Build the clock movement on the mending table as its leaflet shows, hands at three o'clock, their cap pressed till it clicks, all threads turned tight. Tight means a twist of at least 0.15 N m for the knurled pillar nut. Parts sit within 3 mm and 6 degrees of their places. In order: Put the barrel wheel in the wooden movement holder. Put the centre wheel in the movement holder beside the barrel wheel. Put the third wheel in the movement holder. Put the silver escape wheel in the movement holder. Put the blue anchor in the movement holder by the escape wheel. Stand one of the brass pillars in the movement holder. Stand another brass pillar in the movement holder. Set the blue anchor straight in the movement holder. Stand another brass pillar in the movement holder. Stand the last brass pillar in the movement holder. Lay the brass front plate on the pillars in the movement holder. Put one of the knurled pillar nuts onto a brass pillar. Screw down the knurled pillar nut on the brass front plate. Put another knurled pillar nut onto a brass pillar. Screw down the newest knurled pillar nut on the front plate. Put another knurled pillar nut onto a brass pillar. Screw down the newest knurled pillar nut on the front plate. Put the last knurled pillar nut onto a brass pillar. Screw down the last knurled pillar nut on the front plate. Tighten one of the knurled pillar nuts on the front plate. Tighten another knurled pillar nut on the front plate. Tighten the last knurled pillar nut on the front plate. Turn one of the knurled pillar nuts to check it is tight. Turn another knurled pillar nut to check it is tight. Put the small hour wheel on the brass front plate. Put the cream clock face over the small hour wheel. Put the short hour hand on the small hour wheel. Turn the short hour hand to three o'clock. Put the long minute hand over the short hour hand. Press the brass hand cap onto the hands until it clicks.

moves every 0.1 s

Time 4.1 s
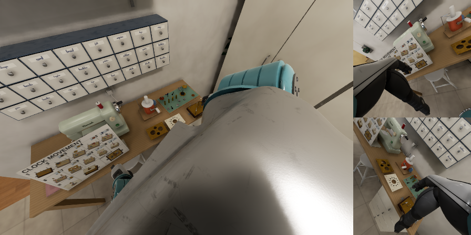C557 R555648367500600500417500555096t515488623i521606624m504606625e584591286 L445649268500600500583500445096t515512623i521394624m504394625e459611181

hold
hold
L500502500
Re501502500 L500504500e500504500
R500499500 L500505500e500506500
R500499500e503505500 L500506500e500508500
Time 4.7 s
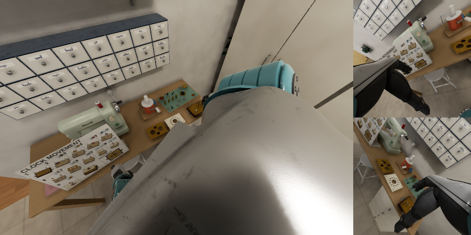C557 R555647367500600500417500555096t515488623i521606624m504606625e584590286 L445649268500600500583500445096t515512623i521394624m504394625e459611181

Re503506500 L500508500e500509500
Re503507500 L500510500e500510500
Re503508500 L500512500e500512500
Re503509500 L500513500e500513500
Re504510500 L500514500e500515500
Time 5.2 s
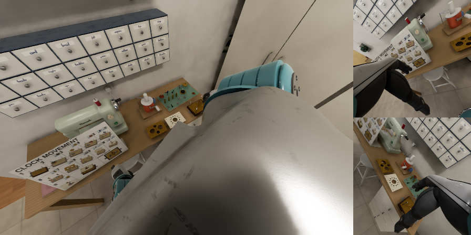C557 R556640367500600500417500555096t515488623i521606624m504606625e586588286 L445649267500600500583500445096t515512623i521394624m504394625e459610181

R500499500e505511500 L500515500e500516500
Re505512500 L500517500e500518500
Re505513501 L500518500e499519500
Re505513501 L500519500e499520500
Re505513502 L500520500e499520500
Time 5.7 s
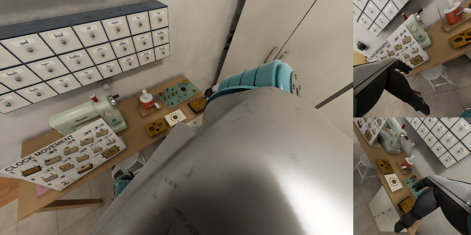C557 R556631366500600500417500555096t515488623i521606624m504606625e589585286 L446649267500600500583500445096t515512623i521394624m504394625e460611180

Re504513502 L500522500e497520500
Re504513502 L500522500e494520500
Re504513502 L500523500e492520500
Re504513503 L500523500e492520501
Re504513503 L500523500e491520501
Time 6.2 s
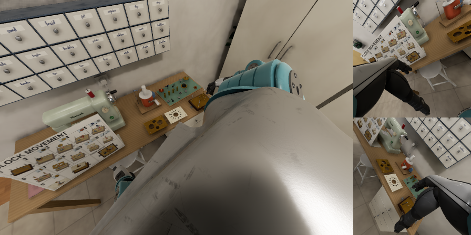C557 R558619365500600500417500555096t515488623i521606624m504606625e593581286 L447651266500600500583500445096t515512623i521394624m504394625e458610180

Re504513503 L500522500e492520501
Re503513503 L500522500e492520501
Re503513503 L500521500e492520501
Re503513504 L500521500e493520501
Re503513504 L500521500e495521501
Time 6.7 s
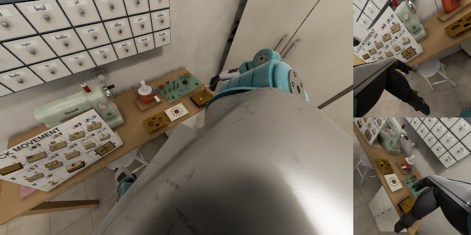C557 R559608364500600500417500555096t515488623i521606624m504606625e596576287 L449651265500600500583500445096t515512623i521394624m504394625e456610179

R500500500e503513504 L500523500499500499500e497522501
Re502513504 L501524499e498522501
Re502513505 L501524500499500499500e499522500
Re502512505 L501524500499500499500e500522500
Re501512505 L501524500499500498500e500522500
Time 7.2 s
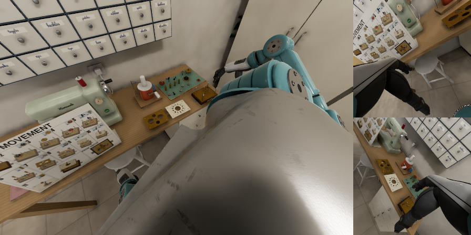C557 R561596363500600500417500555096t515488623i521606624m504606625e600572287 L451652263502600498583498445096t515512623i521394624m504394625e457610178

Re501512505 L501523499e499521500
Re501512505 L501521499e499521500
Re501512505 L501520499500500499500e499521500
Re500512506 L501519499499500499500e499521501
R500501500e500510505 L501518500499500499500e499519501
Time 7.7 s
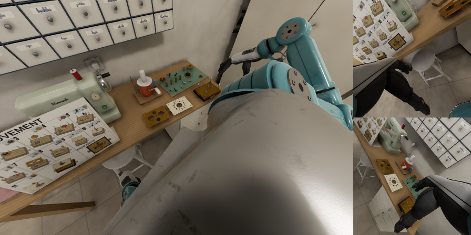C557 R564586361500600500417500555096t515488623i521606624m504606625e602567289 L454652261504600497583495445096t515512623i521394624m504394625e459610177

Re500508504 L501516500e499516501
Re500506503 L501514500499500499500e500513500
Re500506503 L500513499e500511500
Re500505503 L500511500e500509500
Re500504502 L500509499500500499500e499508500
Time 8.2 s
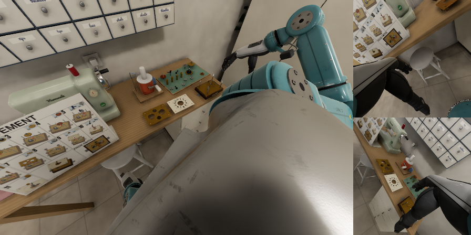C557 R566579360500600500417500555096t515488623i521606624m504606625e604564289 L456653260505600496583494445096t515512623i521394624m504394625e460611176

L501507500e499506500
R500501500 L500505500e500504500
L500503500e500502500
hold
hold
hold
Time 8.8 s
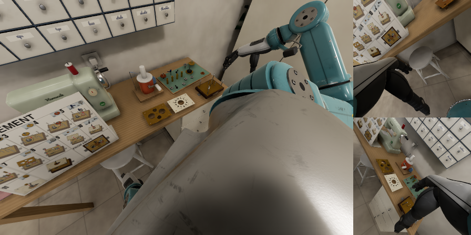C557 R566578360500600500417500555096t515488623i521606624m504606625e605564289 L457653260506600497583493445096t515512623i521394624m504394625e461611176

Re497506503
Re492516508
Re487523513
Re484525516
Re483524517
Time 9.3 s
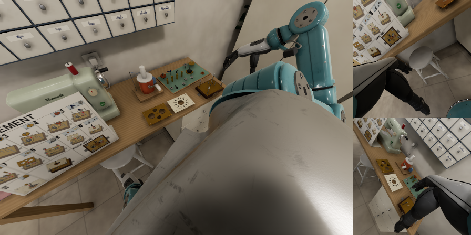C557 R566578360500600500417500555096t515488623i521606624m504606625e600572294 L457653260506600497583493445096t515512623i521394624m504394625e460611175

Re482522517
Re481520518
Re482517517
hold
hold
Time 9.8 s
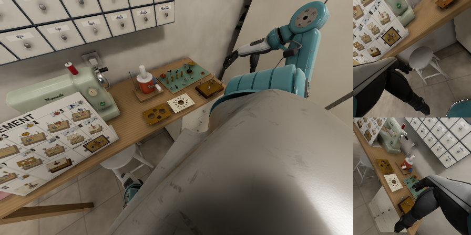C557 R566578360500600500417500555096t515488623i521606624m504606625e591581302 L457653259506600496583493445096t515512623i521394624m504394625e461611175

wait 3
Ri501500500m501500500
Ri502500500m502500500
hold
hold
Ri501500500
hold
hold
R493496498500498500500t500503501i500494501m500497500e503496500 L497508490497497498500
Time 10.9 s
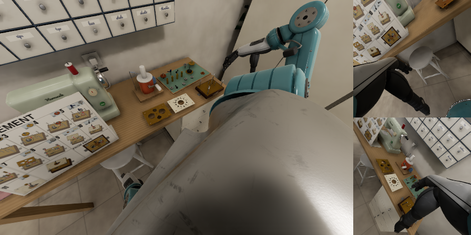C557 R566578360500600500417500555096t515488623i524605624m506606625e591581302 L457653259506600496583493445096t515512623i521394624m504394625e461611176

R484491496500496500500t500508501i500488501m500491500e508489499 L494516480495494495500
R472487493500493500500t500511501i500486501m500488500e515480497 L491523470493491493500
R464486491500491500500t500512500i500488500m500488500e518474498 L489527463492489492500
R463488491500491500500t500511500i500489500m501488500e517473500 L489529459491488492500
R468492492500492501500t500512500i500489500m501488500e511480502 L489528458490487492500
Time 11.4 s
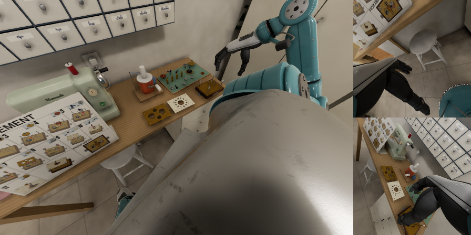C557 R552572356501600500410501544072t515502624i524587626m506591625e598571302 L453665243519597486589477461096t515512623i521394624m504394625e461610167

R479499494500495501500t500514500i500489500m500488500 L491526457490488492500
R489506497t500512500i500489500m500488500 L493524455491488493500
R496506499500499501500t500511500i500488500m500488500 L494522454492489494500
Rt500510500i500495500m500488500 L495521453492489494500
Rt500509500i500494500m500495500 L496519452492489494500
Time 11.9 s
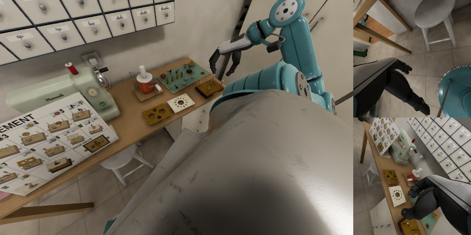C557 R546573355500600500408500540040t515518624i524572626m507575625e599569302 L450676221534591478591462484096t515512623i521394624m504394625e461607155

Rt500503500m500495500 L498517452492488494500e498491477
Rt500503500m500497500 L499514451492489495500
Rt500502499i500498499 L499512450492489495500
Rt501511497i500494498m500495498 L500511449492489495500
Rt500502500i500499500m500499500 L500510450492489496500
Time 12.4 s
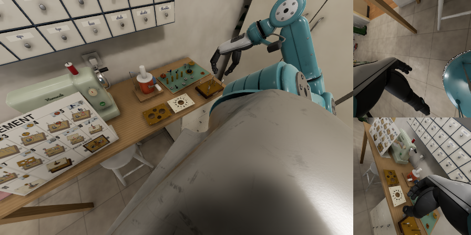C557 R546573355500600500408500540024t515527624i524566625m506567625e599569302 L450684192550583474587451511096t515512623i521394624m504394625e462601142

Rt500506499i500497500m500497499 L500508453492490497500
Rt500509498i499496499m500495498 L501506458493491497500
Rt500497501i500502500m500502500 L501505467495494497500
L500503478497496498500
L500502488
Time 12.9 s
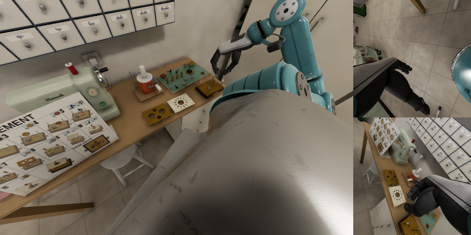C557 R546573355500600500408500540020t516530624i523565625m507566624e599569302 L451687173558577473581449528096t515512623i521394624m504394625e462596134

hold
L500500500
hold
hold
B502494498
B506485495
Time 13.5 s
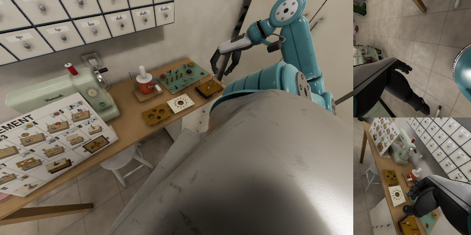C556 R546573355500600500408500540025t515526624i524567625m507567625e599569302 L451688172558577473581448529096t515512623i521394624m504394625e462596134

B511474491
B514464488
B517455485
B520448483
B522443481
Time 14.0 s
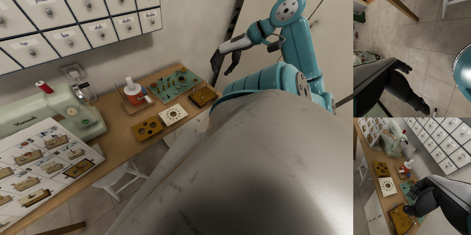C556 R546573355500600500408500540025t515526624i524567625m507567625e598569299 L451687172558577473581449529096t515512623i521394624m504394625e462596130

B523441480
B523440479
B522441480
B521444481
B520449483
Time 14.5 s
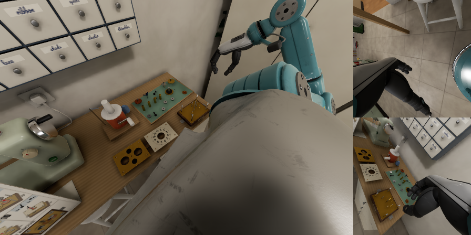C557 R546573355500600500408500540025t515526624i524567625m507567625e598569299 L451687171558577473581449529096t515512623i521394624m504394625e462596130

B517456485
B514464487
B510474491
B506484495
hold
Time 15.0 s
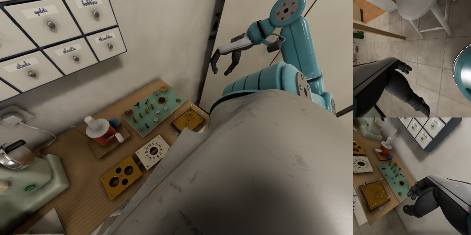C557 R546573355500600500408500540025t515526624i524567625m507567625e599569301 L451687171558577473581449529096t515512623i521394624m504394625e462596133

hold
R499498499 B500500500
R497492501
R493488504
R482494507500499500500
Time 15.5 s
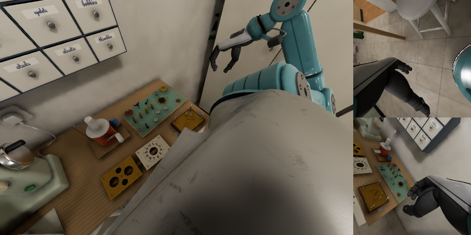C557 R543570355500600500408500540025t515526624i524567625m507567625e599568304 L451687171558577473581449529096t515512623i521394624m504394625e462596134

R471506511500498500500
R464517515500497500500
R460523517500497500500
R458525517500497500500
R457525516501497501500
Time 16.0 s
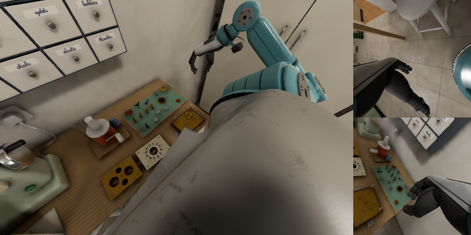C557 R523580363500600499406501535025t515526624i524567625m507568625e595565315 L451687172558577473581449529096t515512623i521394624m504394625e462596134

R457524517501497501500e490487525
R458524517501497501500e487484528
R458525517500497500500
R457525517500497500500
R457525518501497501500
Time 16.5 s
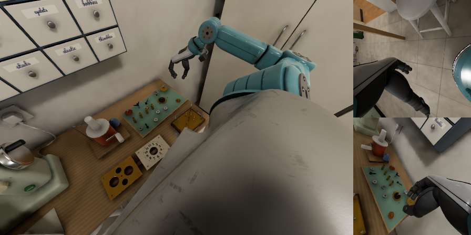C557 R501593372501600499404501529025t515526624i524567625m507568625e587556331 L451687172558577473581449529096t515512623i521394624m504394625e462596134

R457525517501497501500
R458526516
R460529516500498501500
R466535515501498501500
R473540513501498501500
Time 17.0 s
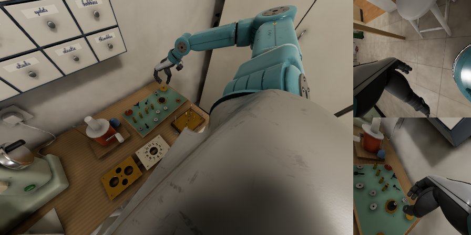C557 R481609380501600500403501525025t515526624i524567625m507568625e568535348 L451687171558577473581449529096t515512623i521394624m504394625e462596134

R481542509
R488541506
R494532503e475504507
R498522501e484504504
R500511500e492502502
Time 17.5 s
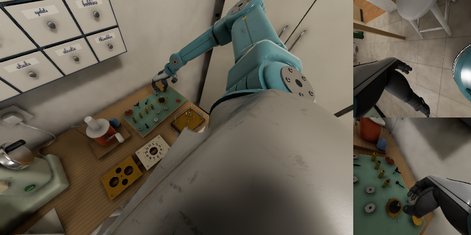C557 R476625382500600500403500524025t515526624i524567625m507568625e550532354 L451687172558577473581449529096t515512623i521394624m504394625e462596134

hold
hold
R500500500
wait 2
Re505506499
hold
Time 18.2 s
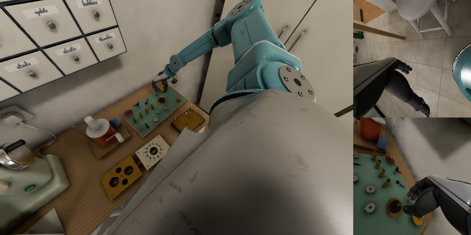C557 R476626382500600500403500524025t515526624i524567625m507568625e550532354 L451687172558577473581449529096t515512623i521394624m504394625e462596134

hold
hold
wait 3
R499508498
R498515497e485499503
R498516497500499500500e481495503
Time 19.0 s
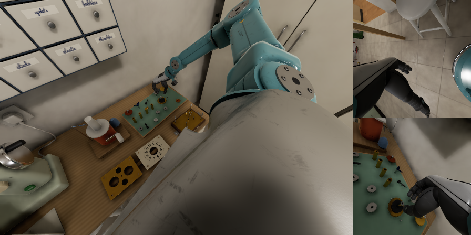C557 R476628381500600500403500524025t515526624i524567625m507568625e548533354 L451687172558577473581449529096t515512623i521394624m504394625e462596134

R499513499e481496503
R501511499500500499500e485497502
R500507500e490498501
hold
hold
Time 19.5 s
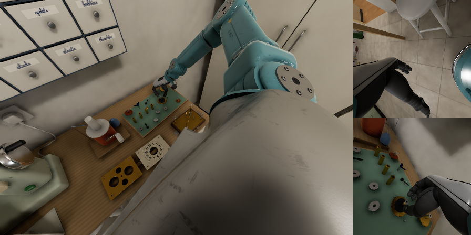C557 R476634381500600500403500524025t515526624i524567625m507568625e542532355 L451687172558577473581449529096t515512623i521394624m504394625e462596134

hold
R500489500
R500477499
R500467499
R500465500e506472495
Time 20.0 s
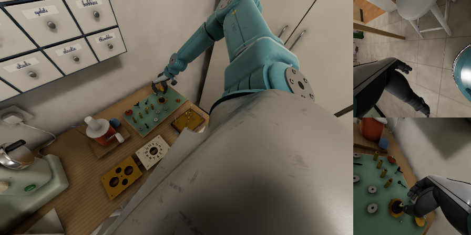C557 R476625381500600500403500524025t515526624i524567625m507568625e543525354 L451687172558577473581449529096t515512623i521394624m504394625e462596134

R500471501e506478495
R500480500e505485496
R500490500
hold
hold
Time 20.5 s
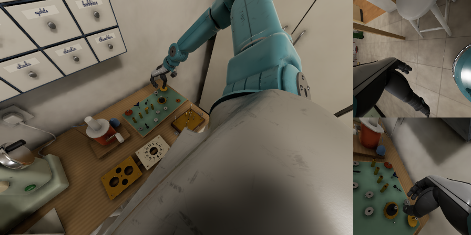C557 R476616381500600500403500524025t515526624i524567625m507568625e545518353 L451687172558577473581449529096t515512623i521394624m504394625e462596134

hold
hold
R501499500
R502495502501499501500
R504491505501497502500
R507487508501496502500
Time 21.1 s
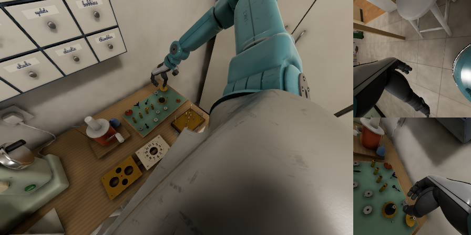C557 R477614382499600501402499521025t515526624i524567625m507568625e547518353 L451687172558577473581449529096t515512623i521394624m504394625e462596134

R511484511501495502500e527510496
R514482512502494503500e534516494
R517483512503493503500e534520493
R519485512503492503500e534526491
R521488511503492502500e531534490
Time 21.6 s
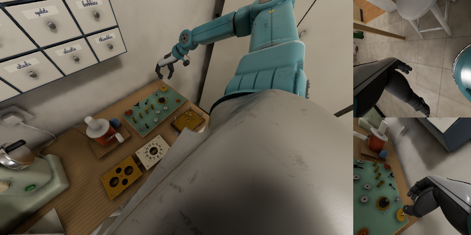C557 R485605389493600505401493509025t515526624i524567625m507568625e564528349 L451688172558577473581449529096t515512623i521394624m504394625e462596134

R521494509503492501500e527540489
R518500507503492501500e519546488
R515506505503493500500e511552489
R508510501502493499500e501553490
R503514498500493498500e490553491
